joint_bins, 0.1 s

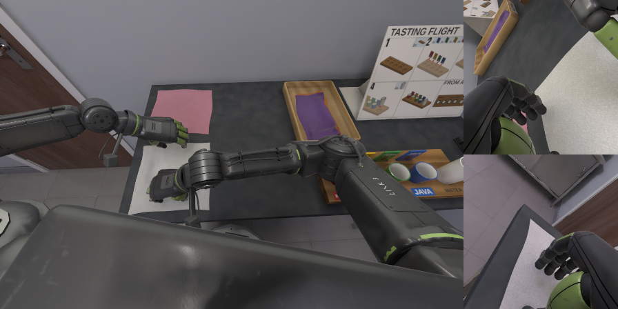R joints 61 -2 -95 110 49 -55 13, 201 213 25, 4 11 -99, -18 98 10, 49, tips 15 15 124, 21 78 125, 4 78 125, -13 79 122, -28 81 109. L joints 66 84 -88 125 92 -35 -48, 368 259 47, 26 3 -97, -24 97 -4, 49, tips 15 -15 124, 21 -78 125, 4 -79 125, -13 -80 121, -28 -81 109. Torso joints 436. Base. Head 10 60. Camera 87 15 538, 49 8 -87, 17 -98 0

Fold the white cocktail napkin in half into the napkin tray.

125 128 129 128 127 127 125 129 128 128 128 128 128 128 128 128 128 128 128 128 128 128 128 128 128 128 128 128 127 128 130 128 128 128 128 128 128 128 128 128 128 128 128 128 128 128 127 128 128 128 128 128
